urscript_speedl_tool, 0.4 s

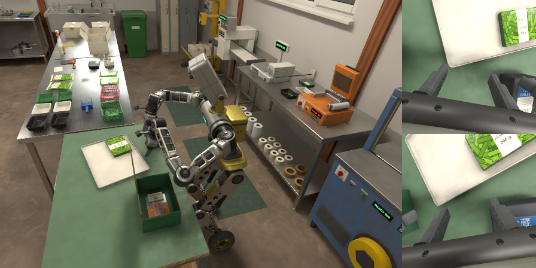R -289 880 1224, -26 91 -33, -32 24 92, 72. L -252 880 1071, -38 91 18, -15 -25 96, 72. Base. Camera 1880, 3 58 81, 100 -5 0

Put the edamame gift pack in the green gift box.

speedl(in_tool([0.123, 0.148, 0.069, 0.11, -0.08, -0.31]), a=5) # right
rq_move(89) # right
speedl(in_tool([0.080, 0.128, 0.127, 0.12, 0.09, -0.30]), a=5) # left
rq_move(88) # left
set_base([0.000, 0.000, 0.000])
